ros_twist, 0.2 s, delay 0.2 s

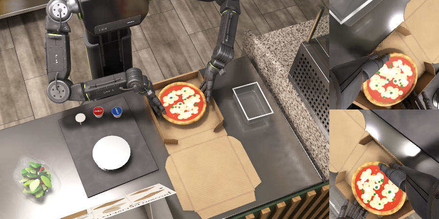R 415 119 92, 9 94 -33, 19 -34 -92, 38, tips 57 74 73, 29 121 81, 5 129 85, -19 121 81, -41 101 73. L 414 237 88, 10 -94 -34, -18 -35 92, 37, tips 58 -74 73, 28 -119 83, 4 -127 88, -19 -120 84, -40 -101 73. Base. Camera 1393 -306 1736, -49 20 -85, 35 94 2

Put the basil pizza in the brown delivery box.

right_twist: {linear: {x: -0.001, y: 0.011, z: -0.022}, angular: {x: -0.46, y: -0.01, z: 0.00}}
right_gripper: {position: 0.037}
right_thumb: {thumb_x: 0.000, thumb_y: 0.000, thumb_z: 0.000}
right_index: {index_x: 0.001, index_y: 0.002, index_z: -0.007}
right_middle: {middle_x: 0.002, middle_y: -0.003, middle_z: 0.005}
right_ring: {ring_x: 0.000, ring_y: 0.000, ring_z: 0.000}
right_little: {little_x: 0.000, little_y: 0.000, little_z: 0.000}
left_twist: {linear: {x: -0.001, y: -0.011, z: -0.026}, angular: {x: 0.44, y: 0.00, z: 0.00}}
left_gripper: {position: 0.038}
left_thumb: {thumb_x: 0.000, thumb_y: 0.000, thumb_z: 0.000}
left_index: {index_x: 0.000, index_y: 0.000, index_z: 0.000}
left_middle: {middle_x: -0.001, middle_y: -0.004, middle_z: -0.006}
left_ring: {ring_x: 0.000, ring_y: -0.004, ring_z: -0.006}
left_little: {little_x: 0.000, little_y: 0.000, little_z: 0.000}
cmd_vel: {linear: {x: 0.000, y: 0.000}, angular: {z: 0.00}}
